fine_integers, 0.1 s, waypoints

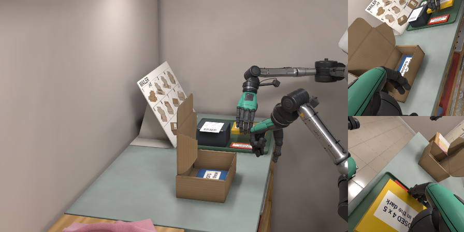R 520 -193 69, 5 0 -100, -7 100 0, 96, tips 16 -14 122, 21 107 123, 4 107 125, -13 107 120, -28 101 104. L 387 320 163, 0 1 -100, -80 60 0, 44, tips 15 -17 124, 23 -76 125, 6 -76 125, -10 -41 66, -22 -39 59. Base. Camera 234 1731 736, 29 -91 -31, -95 -30 -1
51955,-19262,6886,-1049,30892,46,9600,1579,-1421,12237,2114,10726,12315,418,10679,12508,-1274,10723,12030,-2818,10142,10392,38714,32030,16323,-14121,28037,80,4385,1519,-1745,12439,2341,-7633,12524,626,-7626,12539,-977,-4061,6604,-2168,-3893,5939,0,0,0

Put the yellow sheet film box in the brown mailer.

52086,-14544,8853,-1425,30899,39,9151,1585,1857,12743,2103,9003,12715,420,9533,12623,-1261,10207,12177,-2816,10129,10399,38785,32067,16280,-14112,28141,38,4323,1517,-1671,12461,2339,-7649,12527,675,-7663,12535,-979,-4062,6522,-2151,-3894,5943,-8,-28,1
